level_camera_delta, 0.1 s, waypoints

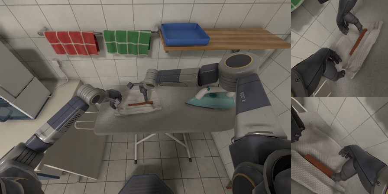R -10 565 485, 2 100 -10, -28 10 96, 74, tips 15 2 124, 21 91 125, 4 91 126, -13 92 122, -28 93 108. L -168 554 405, 0 100 0, -34 0 -94, 30, tips 15 -24 124, 21 -69 125, 4 -70 125, -13 -70 122, -28 -71 109. Base. Camera 1494, 0 77 64, 100 0 0

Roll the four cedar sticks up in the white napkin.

R501501500499500500499t500499500i500500500m500500500r500499500l500500500 L499500501500515500499t500501500i500502500m499500500r500502500l500501500 B500499500
